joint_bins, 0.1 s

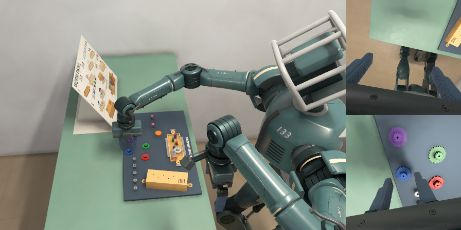R joints 83 30 -89 60 -94 85 -59, 595 -228 50, 0 0 -100, -100 0 0, 41. L joints 131 51 -97 111 -57 103 -117, 359 208 327, 0 0 -100, 0 -100 0, 110. Torso joints 345. Base. Camera 544 720 1047, -10 -74 -66, -99 11 2

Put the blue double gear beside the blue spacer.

127 127 128 127 128 127 127 66 128 128 128 128 128 128 128 255 128 128 128 128
